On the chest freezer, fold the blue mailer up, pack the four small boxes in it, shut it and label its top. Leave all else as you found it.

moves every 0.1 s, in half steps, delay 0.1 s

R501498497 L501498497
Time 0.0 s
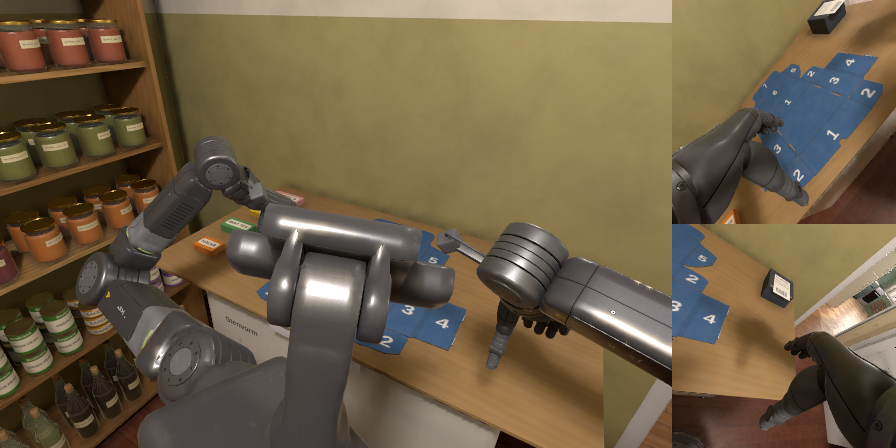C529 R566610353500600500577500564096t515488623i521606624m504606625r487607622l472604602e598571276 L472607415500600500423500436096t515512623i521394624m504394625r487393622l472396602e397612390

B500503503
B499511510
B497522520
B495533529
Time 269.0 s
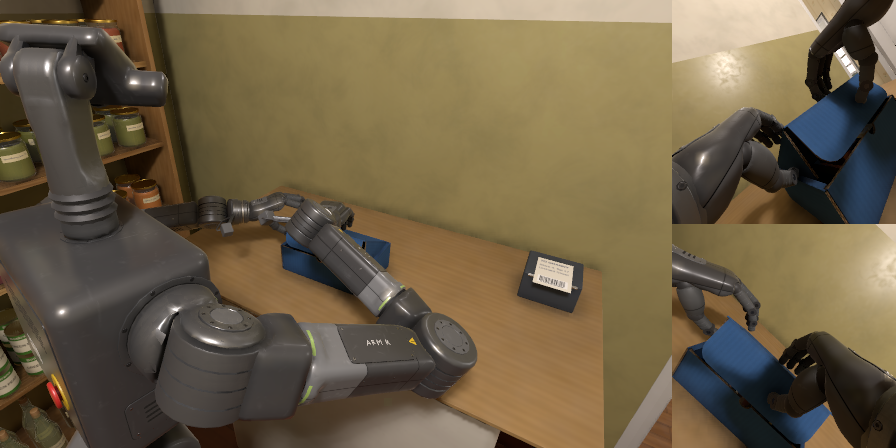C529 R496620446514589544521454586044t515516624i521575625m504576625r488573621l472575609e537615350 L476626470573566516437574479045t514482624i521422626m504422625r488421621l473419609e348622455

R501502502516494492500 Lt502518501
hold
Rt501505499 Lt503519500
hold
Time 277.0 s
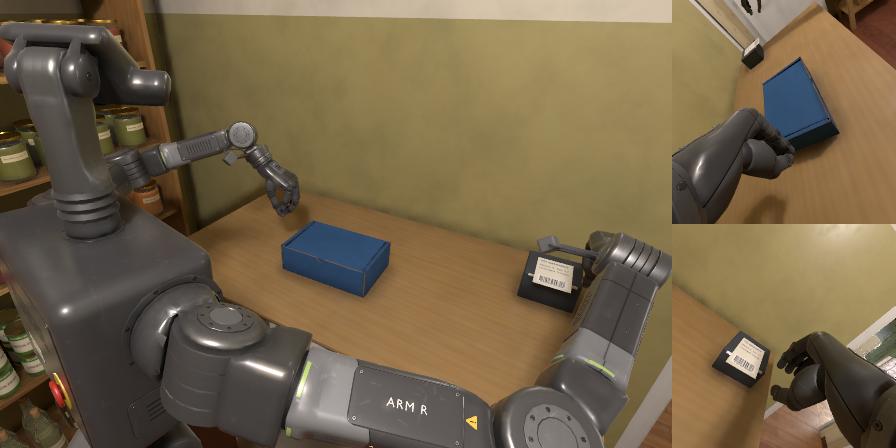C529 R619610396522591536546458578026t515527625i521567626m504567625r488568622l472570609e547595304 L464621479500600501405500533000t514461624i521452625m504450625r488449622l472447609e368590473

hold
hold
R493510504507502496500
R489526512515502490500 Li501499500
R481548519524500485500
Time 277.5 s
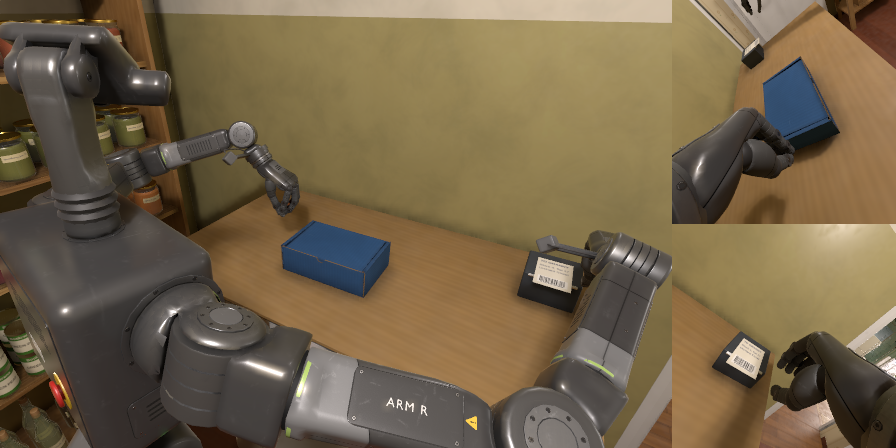C529 R619610397523590537546456577026t515527625i521567626m504567625r488568622l472570609e547595304 L464621479500600501405500533000t514461624i521452625m504450625r488449622l472447609e368590473

R477560524531500481500
R474570526535500480500 L499498498
R473568529537500479500
R477562531531500481500
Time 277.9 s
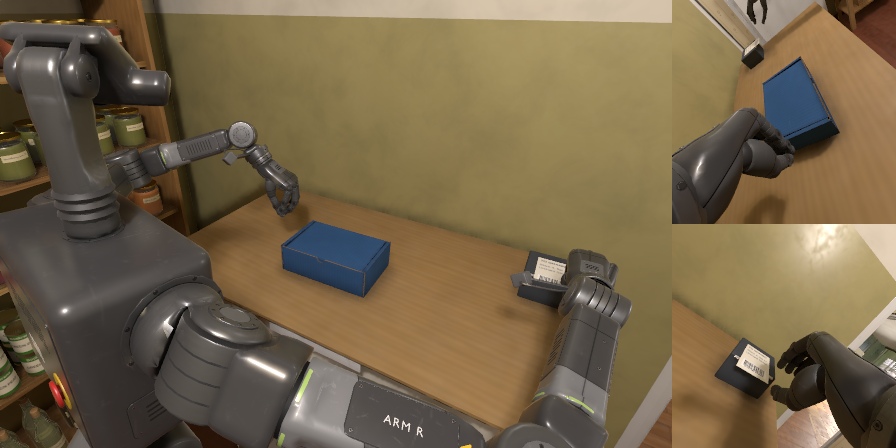C529 R615621402532578553540438567026t515527625i521567626m504567625r488568622l472570609e544604298 L464621479500600501405500533000t514461624i522452625m504450625r488449622l472447609e368590473

R489552531524502485500 Li500498500
R504536528514502492500
R514520529
R517504532
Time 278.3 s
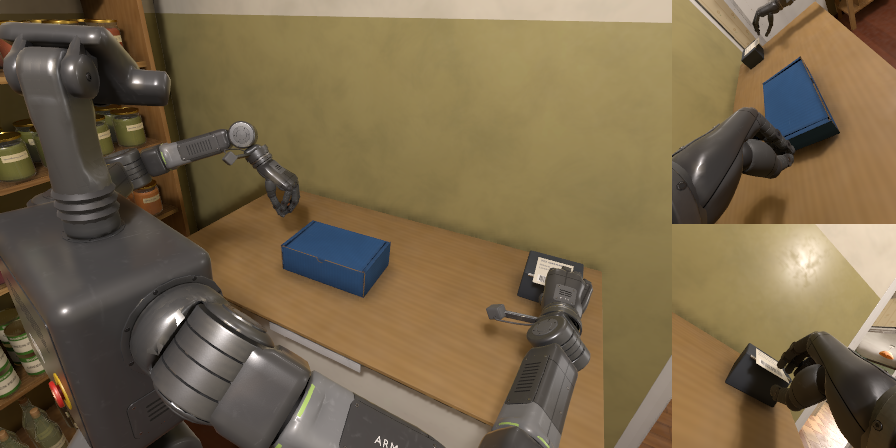C529 R613632408539565565534424555026t515527625i521567626m504567625r488568622l472570609e538621304 L464621479500600501405500533000t514461624i521452625m504450625r488449622l472447609e368590473

R516500533
R516496530
R514496527 Lt500496498
R509496518
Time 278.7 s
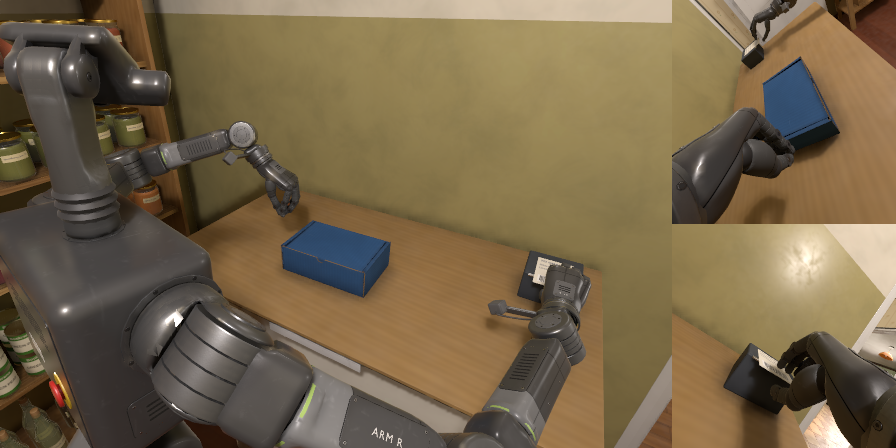C529 R617633415540565565533424555026t515527625i521567626m504567625r488568622l472570609e537625314 L464621479500600501405500533000t514461624i521452625m504450625r488449622l472447609e368590473

hold
hold
hold
hold
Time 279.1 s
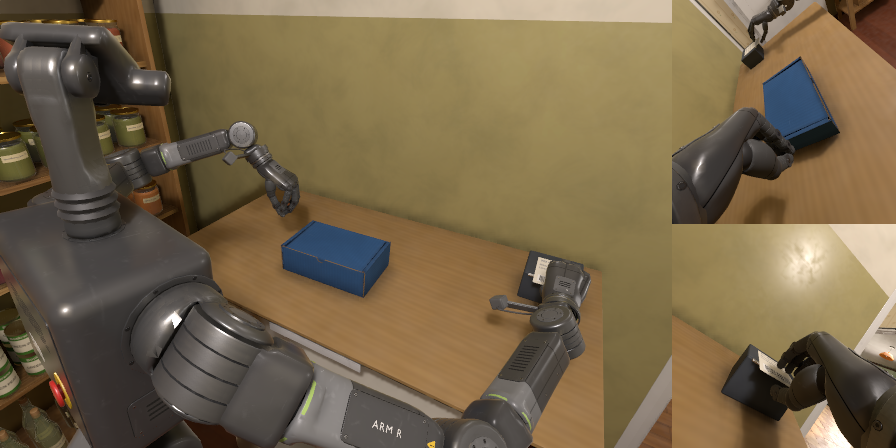C529 R619633417540565565533424555026t515527625i521567626m504567625r488568622l472570609e538625317 L464621479500600501405500533000t514461624i521452625m504450625r488449622l472447609e368590473

R499498498
Rt500506500i500494500m500495500r500495500l500495500
hold
Rt500506500i500494500m500495500r500495500l500494500
Rt500505500i500494500m500495500r500495500l500494500
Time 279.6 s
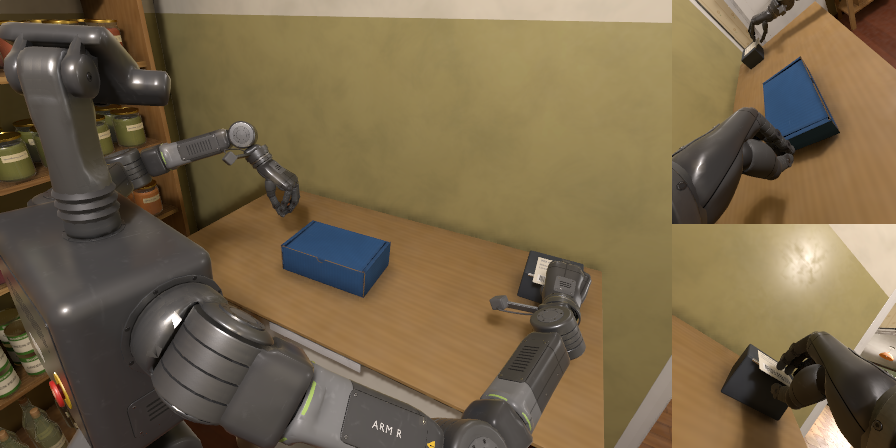C529 R619633417540565565533424555018t515531625i521563626m504564625r488564622l472567610e538625317 L464621479500600501405500533000t514461624i521452625m504450625r488449622l472447609e368590473

Rt500505500i500494500m500495500r500495500l500494500
Rt500505500i500494500m500495500r500495500l500494500
Rt500505500i500494500m500494500r500495500l500494500
Rt500505500i500496500m500494500r500495500l500494500
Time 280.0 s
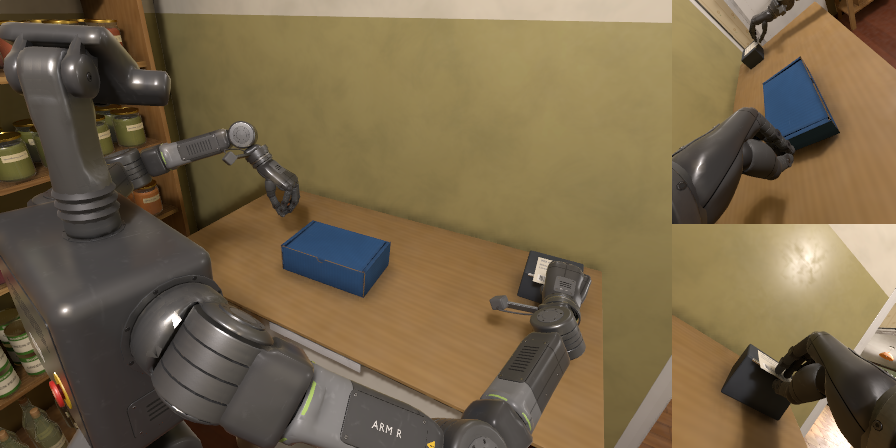C529 R619633417540565565533424555006t515536625i521556626m504558626r488558622l472560610e538625317 L464621479500600501405500533000t514461624i521452625m504450625r488449622l472447609e368590473

Rt500507499i500499499m500494499r500495500l501495500
Rt501509497i500494498m500498499r500493500l501494500
Rt501510497i499493498m501497498
Rt501509497r500498499 Lt501496499
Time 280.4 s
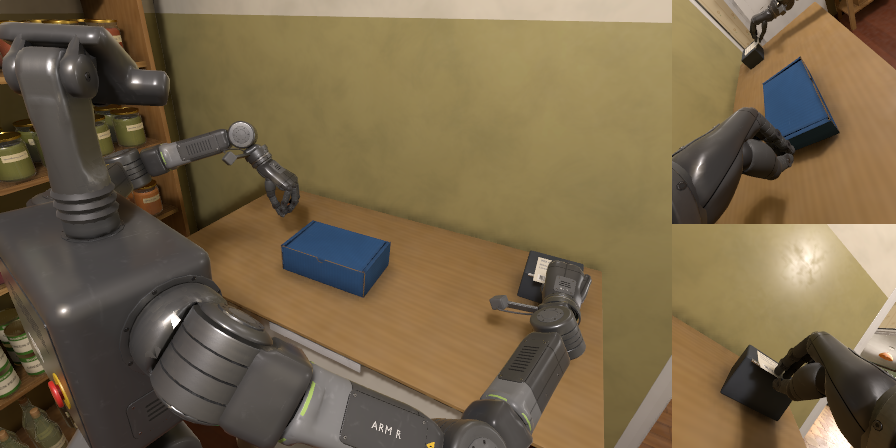C529 R618632417540564565533423555003t515538625i521555626m503556627r488552622l472553610e538625317 L464621479500600501405500533000t514461624i521452625m504450625r488449622l472447609e368590473

Rt501509497r500497499
R497502499501500502500t501510497i500494498
Rt501511496i500493497r500498499
Rt502512495r501497499
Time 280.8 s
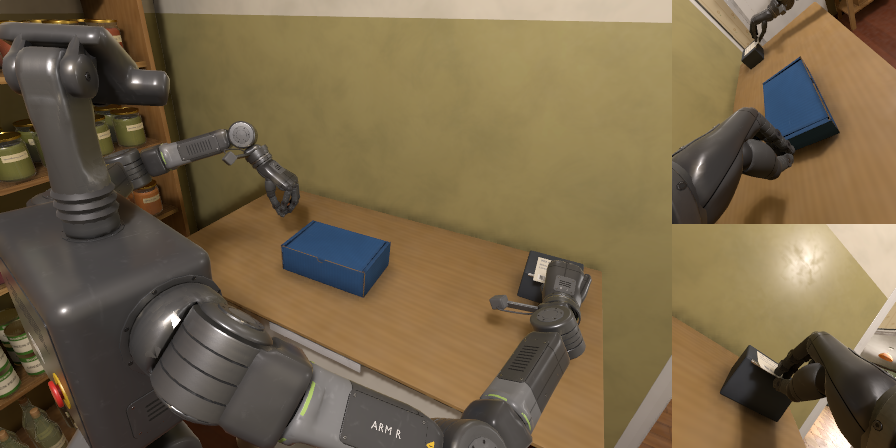C529 R619632417540564565533423555001t515538625i521553626m504555625r487551622l473550610e538625317 L464621479500600501405500533000t514461624i521452625m504450625r488449622l472447609e369590473

R500500500t502513495i499493497m500497498r501496498
R501494502
R502488503t502514495i499491496
R503482505
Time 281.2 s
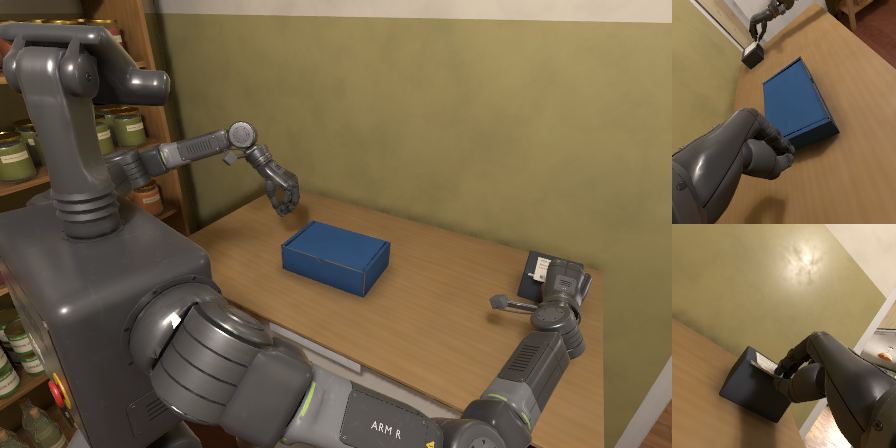C529 R619632417540564566533423555000t515540624i521553626m504554625r487551622l473550610e538625318 L464621479500600501405500533000t514461624i521452625m504450625r488449622l472447609e368590473

R503478505t502515495i500491497m500497499e512480500
R503478505t502516494e512480500
R503474505t502516494i499491497r501496498e512480500
R503472508t502516493i499489495m500497498r501496498
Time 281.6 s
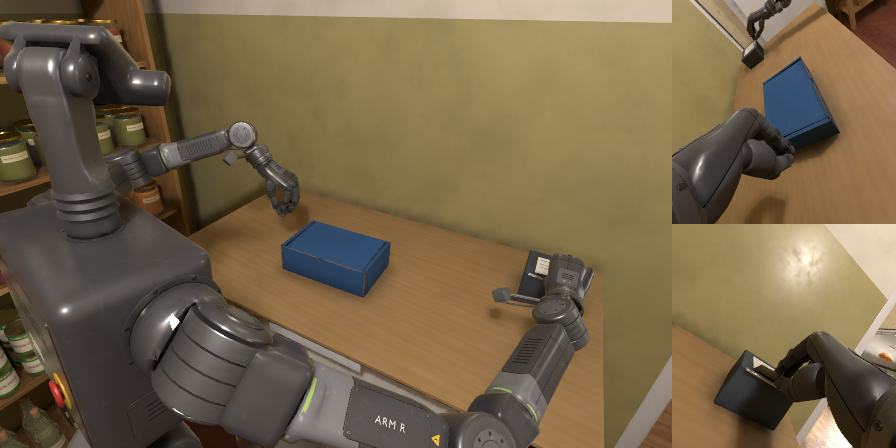C529 R619628418540564565533423555000t515542624i521552626m504553624r487550622l473550610e540621318 L464621479500600501405500533000t514461624i521452625m504450625r488449622l472447609e368590473

R504466510t502517493i498488495m500496498
R504466510t502518493i499487495m500495498r499500500
R504464510t502518492i498486494r500501500
R503464508t503519491m500494497
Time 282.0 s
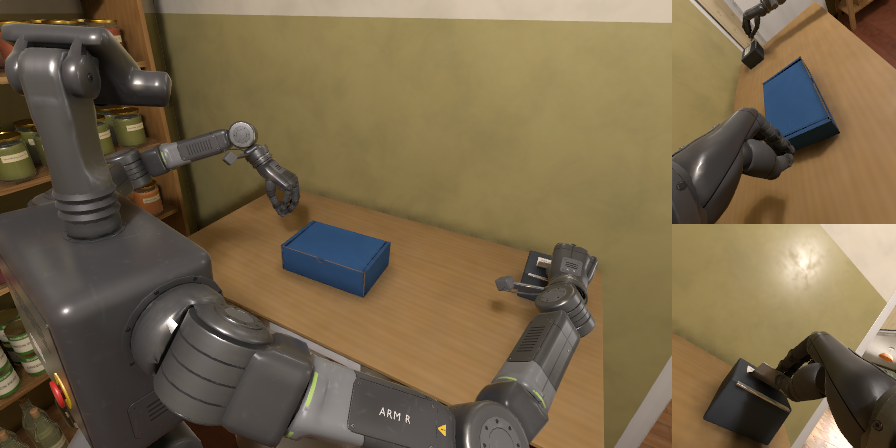C529 R621623420540564565533423555000t515543623i521553626m504554625r488547620l473550610e542617318 L464621479500600501405500533000t514461624i521452625m504450625r488449622l472447609e368590473

R504462507t503520491i499485493m501493497
R504464507t504521491i500484493
R503464508t504522490i499483493
R496464500t503523489m500492496
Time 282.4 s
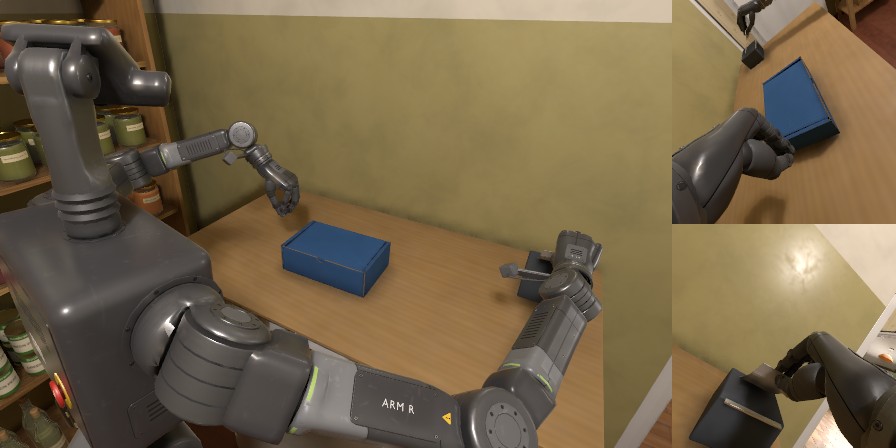C529 R622617422540564565534423555000t515543623i522552626m504554625r488548620l473550610e544613320 L464621479500600501405500533000t514461624i521452625m504450625r488449622l472447609e368590473

R491458489t503524488i498482492m500491495
R485456479e510470463
R476458477500496500500t503526487e507472458
R451468490500486500500t505527486i499481490m500491495
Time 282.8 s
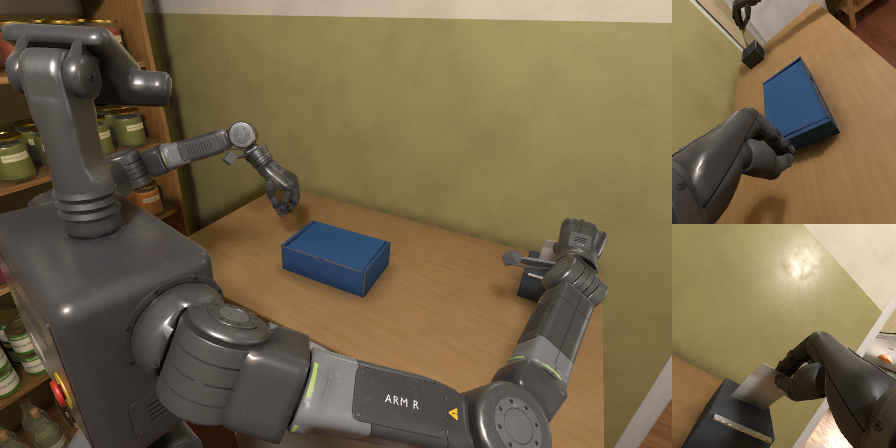C529 R621609421540564565534423555000t515543623i520552626m504554625r488548620l473550610e545608316 L464621479500600501405500533000t514461624i521452625m504450625r488449622l472447609e368590473

R427480508500474500500
R407490525500466500500
R400494532500460500500
R395496535500458500500
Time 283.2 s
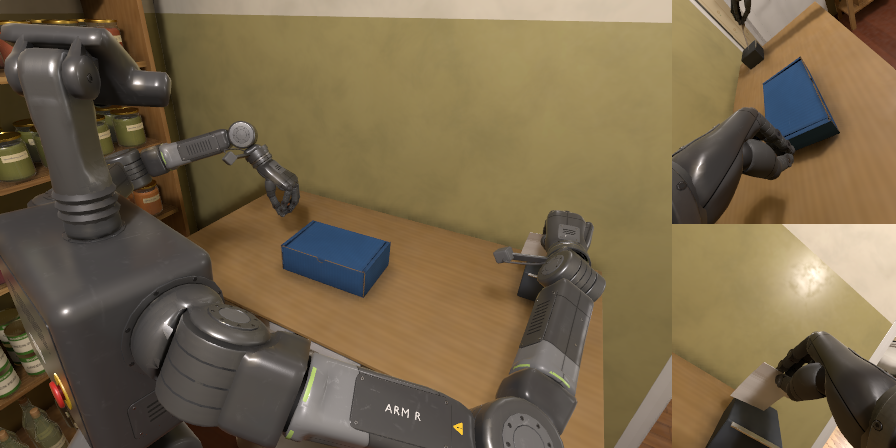C529 R608605421530564570525424559000t515544623i521552626m503554625r488548620l473550610e545608311 L464621479500600501405500533000t514461624i521452625m504450625r488449622l472447609e368590473

R395496535502458499500
R395496535502458499500e492520521
R395496535500458500500e495516526 Li500499500
R397496536500458500500e497512533
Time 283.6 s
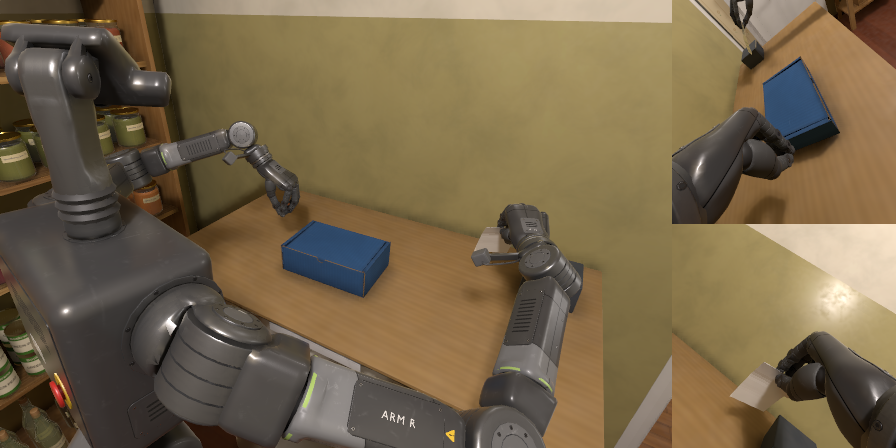C529 R587605429510564576508423564000t515544623i521552626m503554625r488548620l473550610e543614314 L464621479500600501405500533000t514461624i521452625m504450625r488449622l472447609e368590473

R396498537500458500500
R396496537500456500500
R396496537500458500500
R397496536500458500500
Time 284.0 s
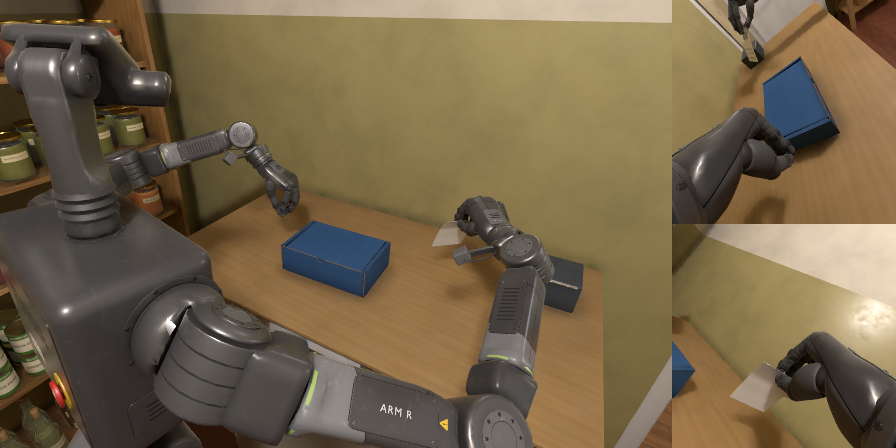C529 R566605436488564576489423563000t515544623i521552626m503554625r488548620l473550610e542616320 L464621479500600501405500533000t514461624i521452625m504450625r488449622l472447609e368590473

R396496537500458500500t504526487i498480490m501490494r500499500
R395496540498458501500e492500562 Li500498500
R395496540500458500500e489496566
R397496539500460500500e486496568
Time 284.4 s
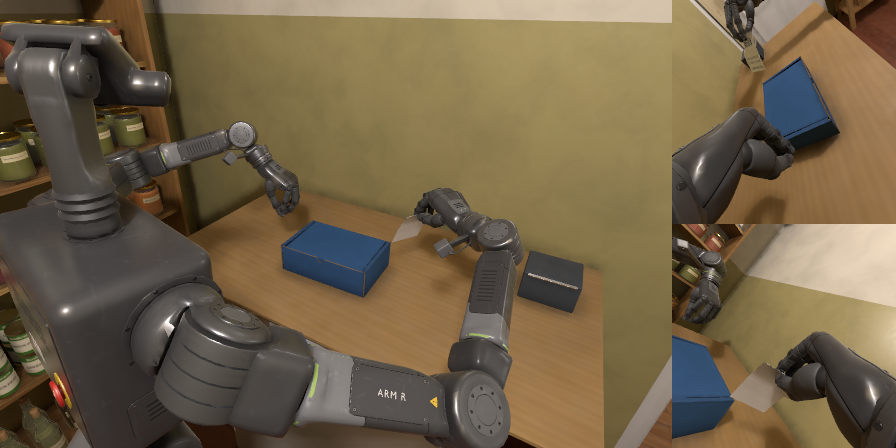C529 R545604444467565569472424558000t515544623i521552626m503554625r488547620l473550610e541618332 L464621479500600501405500533000t514461624i521452625m504450625r488449622l472447609e368590473

R396496537500458500500e480496574
R396498537500458500500e476492579
R394498538500458500500e472490584 Li501498500
R395496540500458500500e466484585
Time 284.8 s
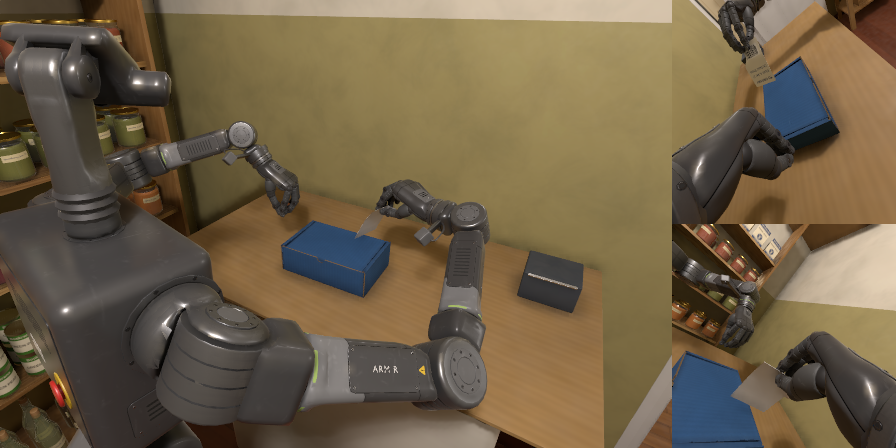C529 R524604451449565557457424548000t515544623i521552626m503553625r488547620l473550610e537617346 L464621479500600501405500533000t514461624i521452625m504450625r488449622l472447609e368590473

R398496538498460501500
R415494530500466500500
R437496520500476500500 Li500498500
R466498510500488500500 Li500498500
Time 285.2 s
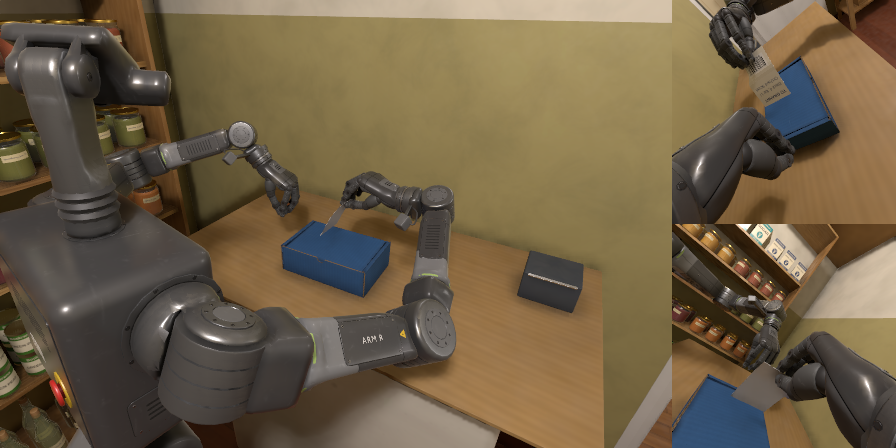C529 R504604458436565541446424535000t515544623i521552626m503553625r488547620l473550610e530614362 L464621479500600501405500533000t514461624i522452625m504450625r488449622l472447609e368590473

Li500498500
hold
hold
hold
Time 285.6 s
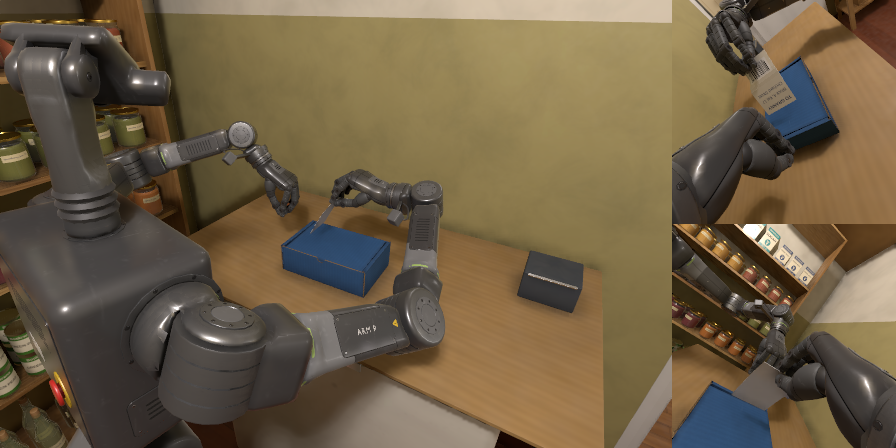C529 R500604460434565538444424532000t515544623i521552626m503553625r488547620l473550610e528613365 L464621479500600501405500533000t514461624i521452625m504450625r488449622l472447609e368590473

Rt504525488i498479490m502490495
hold
R502498496
hold
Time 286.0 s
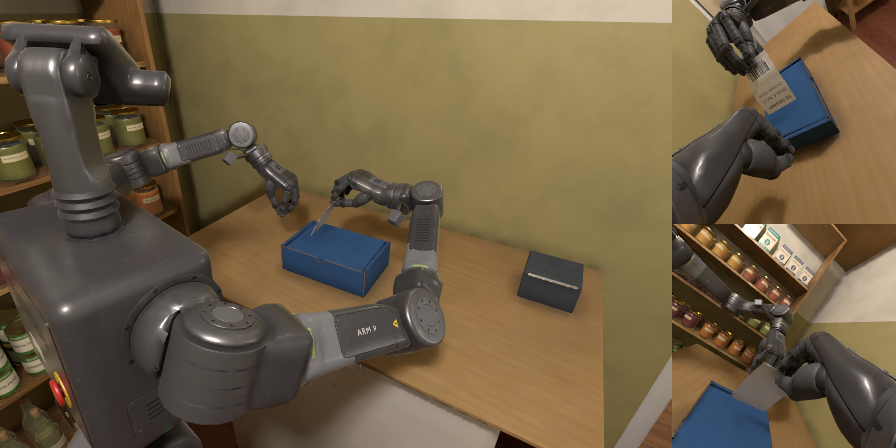C529 R500604460434565538444424532000t515543623i521552626m504554625r488547620l473550610e528613365 L464621479500600501405500533000t514461624i521452625m504450625r488449622l472447609e368590473

hold
hold
R498512501
R497526507 Lt500496499
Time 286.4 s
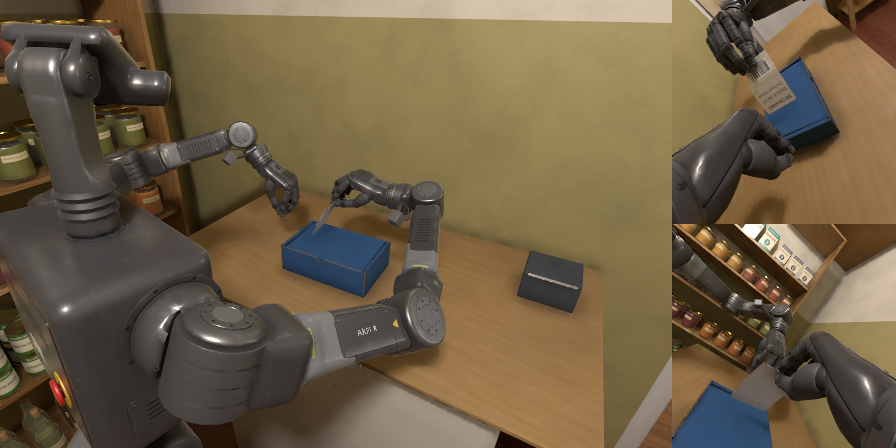C529 R500604460434565538444424532000t515543623i522552626m505554625r488547620l473550610e528613365 L464621479500600501405500533000t514461624i521452625m504450625r488449622l472447609e368590473

R498536508500498500500
R501534506
R508532497t504525488m500489494
R514532492 L502498496
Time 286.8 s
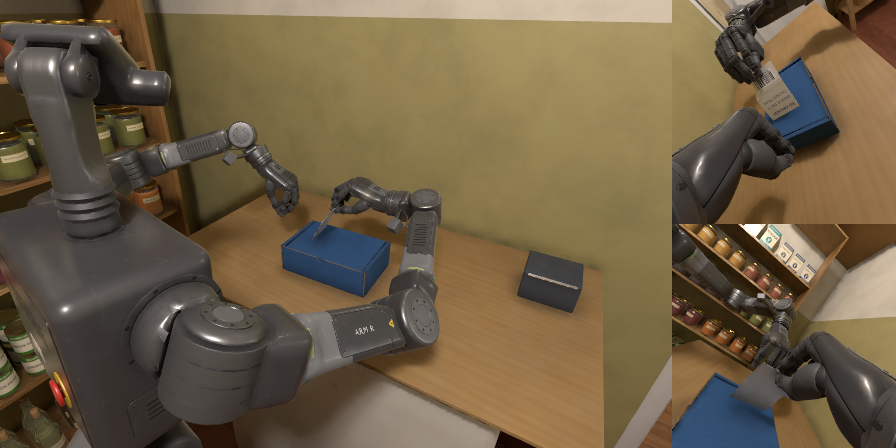C529 R500610461434565537444424532000t515543623i522552626m505554625r488547620l473550610e526614367 L464621479500600501405500533000t514461624i521452625m504450625r488449622l472447609e368590473

R518532487t504526487 L517500489
R519530486 L533502482
R522530486 L545506477
R522530486 L546506476
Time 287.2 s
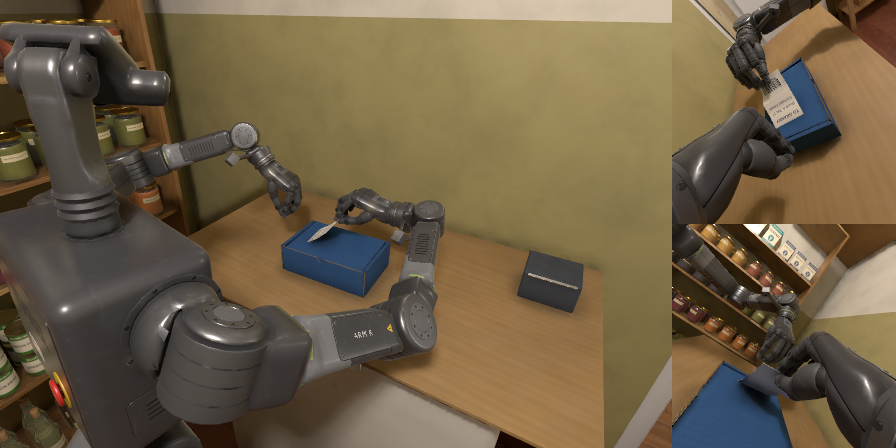C529 R503617460434565537444424532000t515543623i521551626m505553625r488547620l473550610e526617366 L466622478500600501405500533000t514461624i521452625m504450625r488449622l472447609e371591474

R521532485e503502493 L546506476
R519530486e505502492 L545504477
R521530485 L545504477
R519528486 L546508476
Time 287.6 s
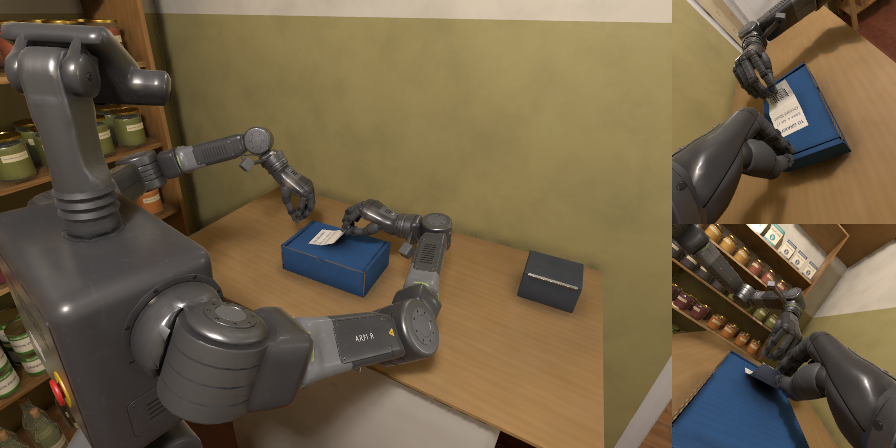C529 R507623458434565537444424532000t515543623i521551626m505553625r488547620l473550610e526618364 L476623474500600500405500533000t514461624i521452625m504450625r488449622l472447609e379591474

R513516490 L548510475
R506506494 L549512472e544500499
R502500496500500500500r500497499 L547514470
L545514474
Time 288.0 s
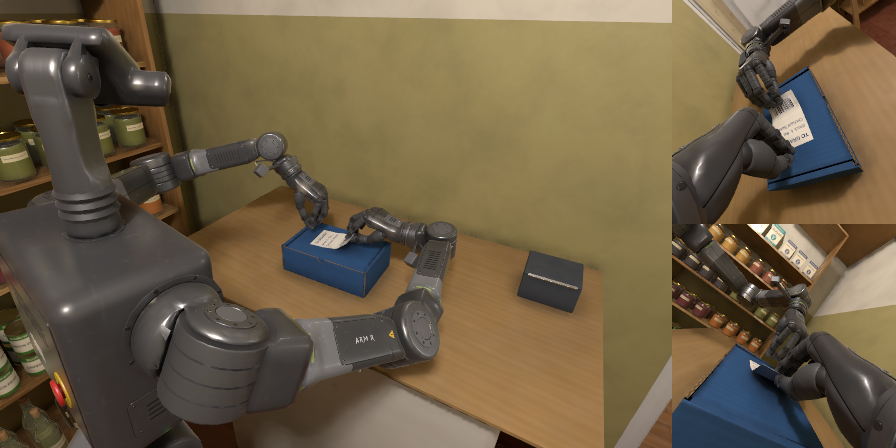C529 R510627456433564537444424532000t515543623i521552626m505553625r488548621l473550610e526618364 L485626469500600500405500533000t514461624i521452625m504450625r488449622l472447609e387592474

L531518481
Rt505526488r501496498 L516522488
L504524495
L502522496
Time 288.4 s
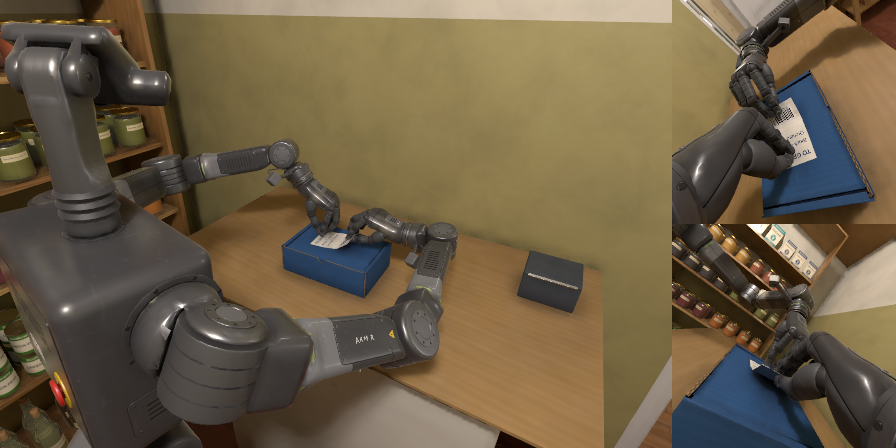C529 R510627456433564537444423531000t515543624i521552626m505553625r488548621l473550610e526618364 L491629466500600501405500533000t514461624i521452625m504450625r488449622l472447609e393594474

L501512497
L501512497t502484494i500504497m500503498
Lt504473487i499511494m501506496
Lt505467483i498514492m501508496
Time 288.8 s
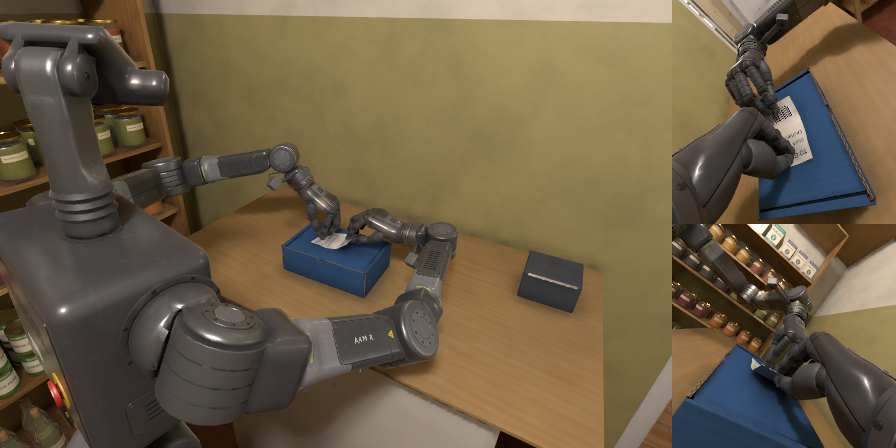C529 R510627456433564537444424532000t516542624i521551625m505552624r488547621l473550610e526618364 L491631466501600501405500533000t513461624i521452625m504451624r488449622l472447609e393595474

Li497512493
Rt502514495i499490496m500495498r500498499 Lt505472486
R499500498t499500500i500499500m500499500r500501500 Lt506473486i498512493
Rt500499500i500501500m500501500l500501500 Li499514493
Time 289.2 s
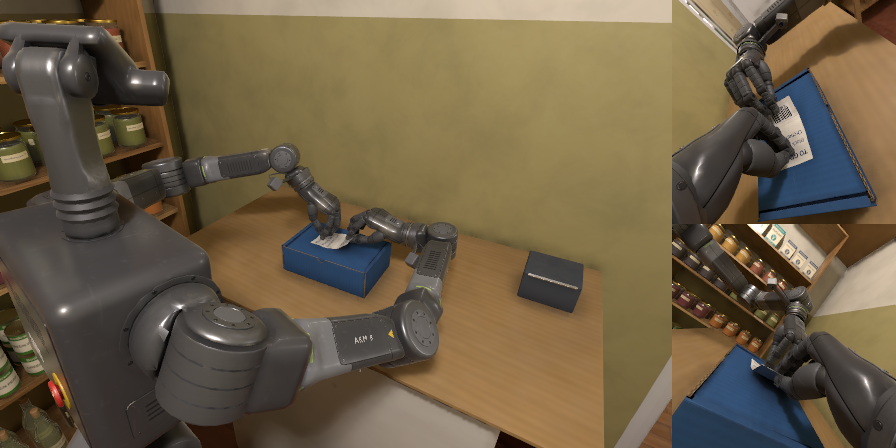C529 R510627456433564537444424531000t516542624i522551626m505553624r488547621l473550610e526618364 L492631465501600501405500533000t512454622i520453624m505451624r488449622l472447609e393595473

Rt500499500i500502500m500502500r500502500l500502500
Rt500498500i500502500m500503500r500502500l500503500
Rt500497500i500503500m500503500r500503500l500504500
Rt500490500i500511500m500509500r500511500l500512500
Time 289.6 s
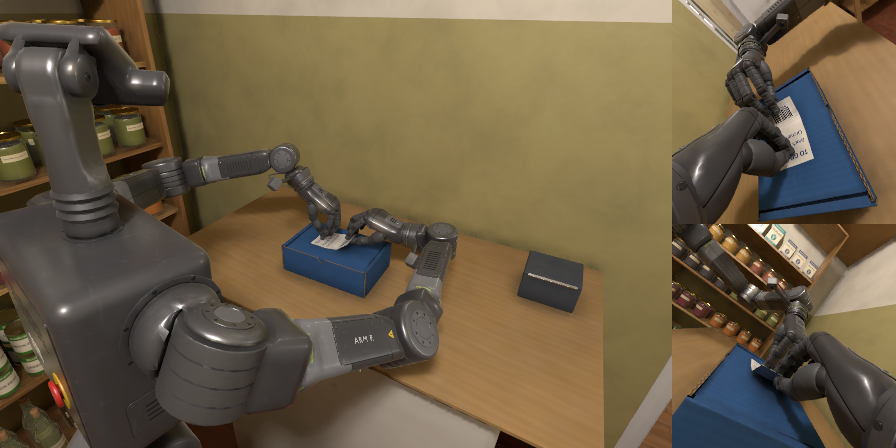C529 R510627456433565537444424532000t515540624i522553626m505555625r488550621l473552610e526618364 L492631465501600501405501533000t513454622i521453624m505451624r488449622l472447609e393595474

Rt500483499i500517500m500512500r500516501l499518500 Lt505481491i499510496m500505498
Rt500481499i499514500m500512501r500512500l500515500 Lt503489495i500505498m499502499
Rt500484499r500510500l500510500 Lt502497499i501500500m499500501
Rt500489499m499504500r500506500 Lt501503500i501497501m499499501
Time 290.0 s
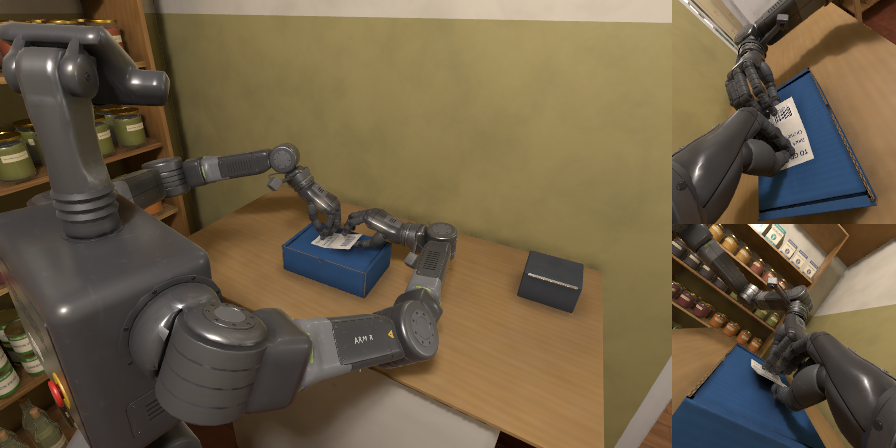C529 R510628456433565537444424532026t515526624i522568626m505566625r488564621l472568610e526618364 L492631466501600501405501533000t513454622i522453624m504450624r488449622l472447609e393595474

Rt500490500 Lm499498502
Rt500492501
Rt500493501 Lt501501500i501496502
Rt500494502r500501500
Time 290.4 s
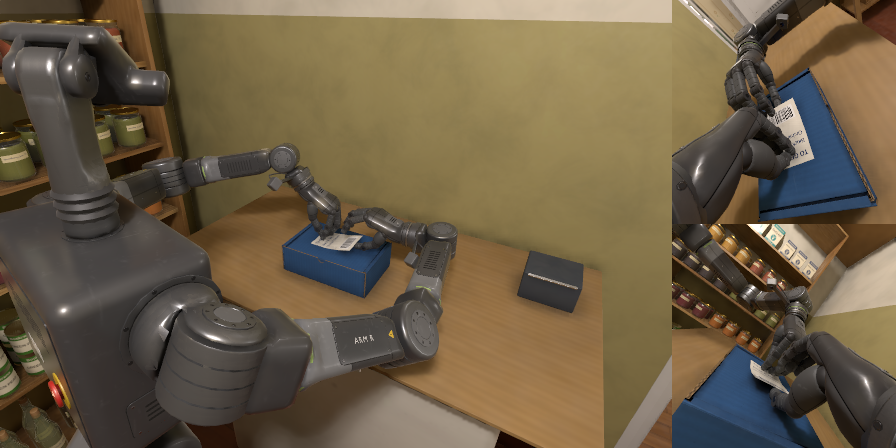C529 R510627456433564537444423531034t515521622i521570626m504570625r488570621l472572610e526618364 L492631465501600501405501533000t512457622i522453624m503451624r488449622l472447609e393595474

Rt500495502
Rt499496502
R502502496 Lt500501500m499497502
R510498494t499496501
R520492487t499496501
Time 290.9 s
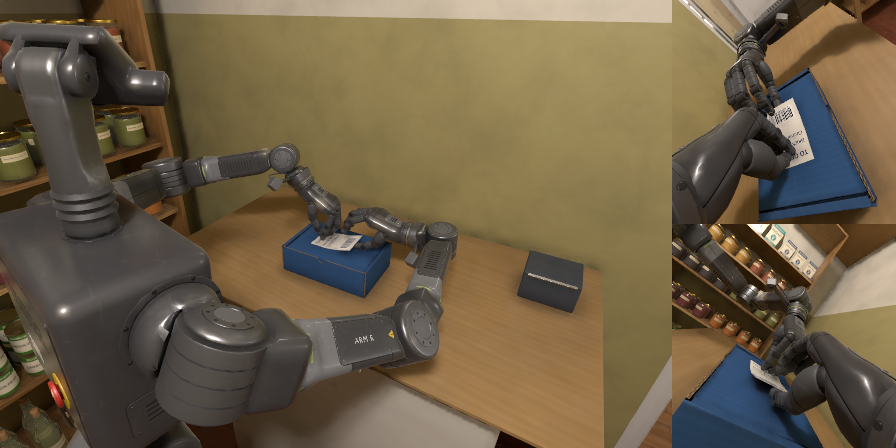C529 R510627456433564537444424532033t515522624i521570626m504570625r488571621l472572610e526618364 L492631465501600501405501533000t512458622i522453624m503451624r488449622l472447609e393595473

R531484478
R538478469t500498501 L497510499i502495502
R545470462500502500500t500503500
R552468455t500505499 Lt500501500
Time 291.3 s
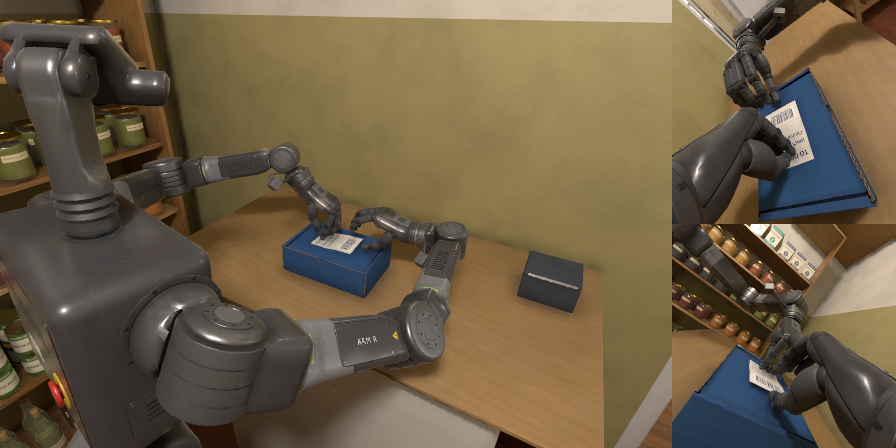C529 R515625452433565537444424532037t515518625i521570626m504570625r488571621l472572610e529617362 L492631465501600501405501533000t512458622i522453624m503451624r488449622l472447609e393595473

R561478447500502500500
R568490443
R568506446t500501500
R562518452e516480488
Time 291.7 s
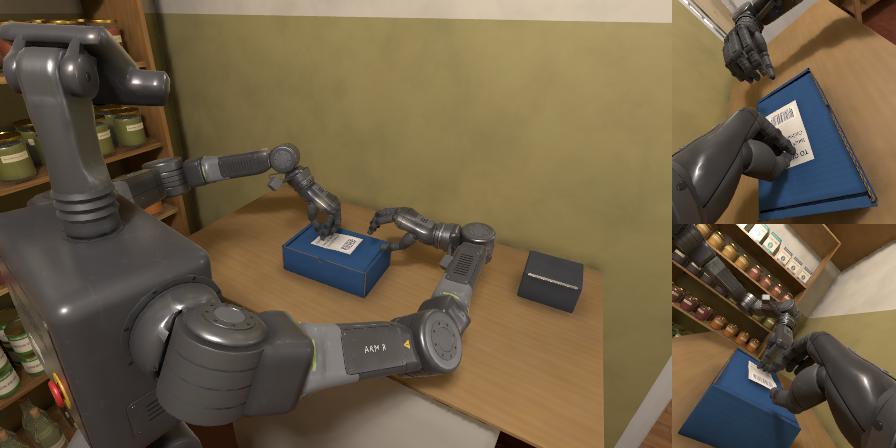C529 R527621443434565538444424533032t515523624i521570626m504570625r488571621l472572610e533615356 L492631465501600501405501533000t512458622i523453625m503451624r488449622l472447609e393595474

R540538470e506488499
R518556487
R501570497
R496572500
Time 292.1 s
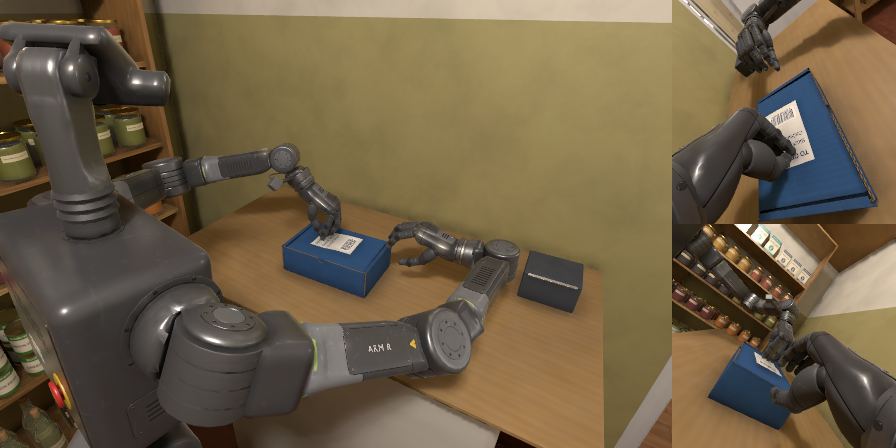C529 R536627436434564538444423532032t515523624i521570626m504570625r488571621l472572610e535613355 L492631465501600501405501533000t512459622i523453625m503451624r488449622l472447609e393595473

R489556505
R484536508
R479520511
R479512511
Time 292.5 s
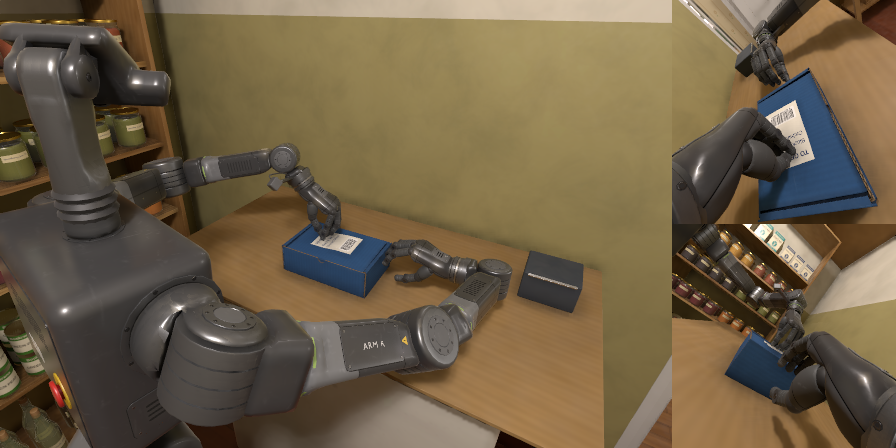C529 R534639437434564538444423532032t515523624i521570626m504570625r488571621l472572610e532615359 L492631465501600501405501533000t512459622i523453625m503451624r488449622l472447609e393595474

R484504508
hold
hold
L509510492
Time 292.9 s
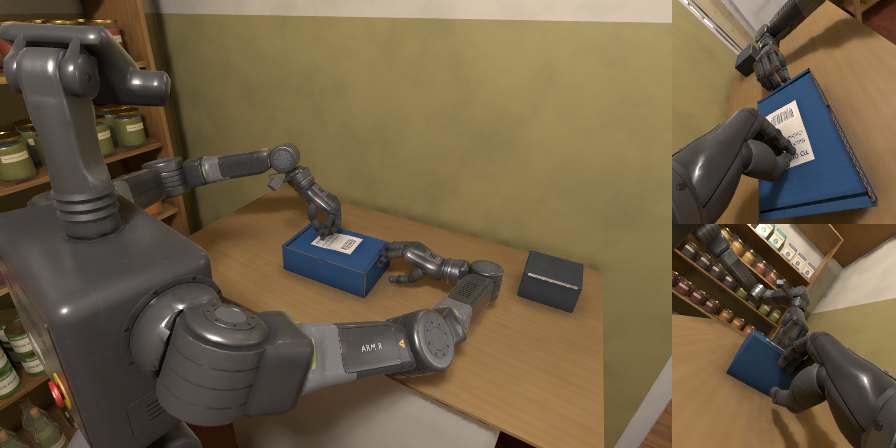C529 R531641439434565538444424532031t515523624i521570626m504570625r488571621l472572610e531617359 L492631465501600501405501533000t512459622i523453625m503451624r488449622l472447609e393595474

L521510485
Rm501500501 L529510479i501495502m499496503
Ri500500499 L531510478
L531510478m499495503
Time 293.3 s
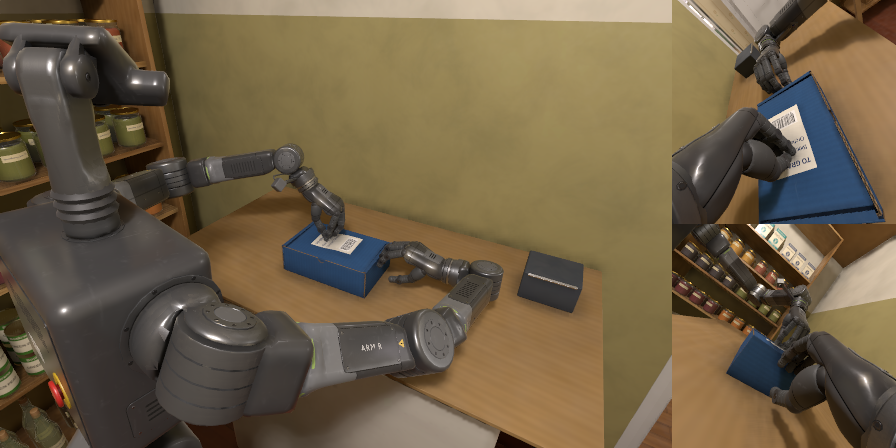C529 R531641439434564538444424532031t515523624i521570626m504570625r488571621l472572610e531617359 L495631464501600501405501533000t512459622i522454624m503452624r488449622l472447609e397595473

L531510478t501495498i501496501m499496502
L531510478t502493498i501497501m500497501
Ri500500501m500502500 L533510477t503491498i500497501m500498501
L534510479t503491498i500499500e531498493
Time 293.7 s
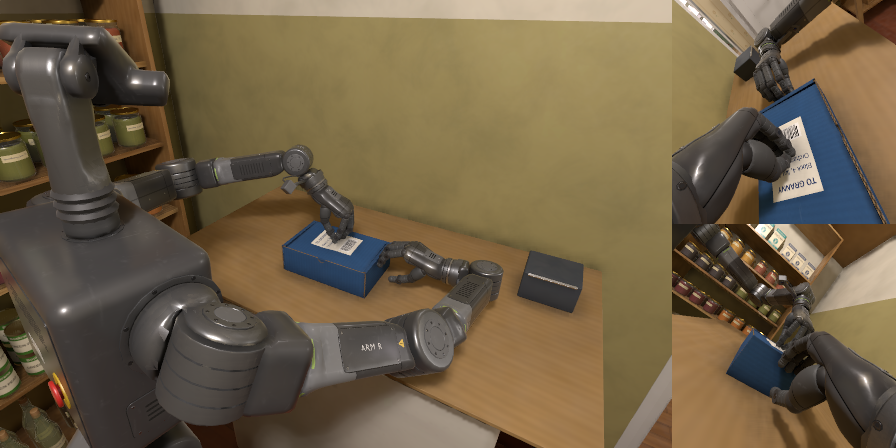C529 R531641439434564538444424532031t515523624i521570625m505569625r488571621l472572610e531617359 L501631460501600501405500533000t512459622i522455623m503452623r488449622l472447609e402595472

Rm499502500 L531508478t503490498i499500500m500500501
L529508479t503489497i499502499
L529508479t503488496m501501500
R499498498 L531510478t504488496i499504498m501502500
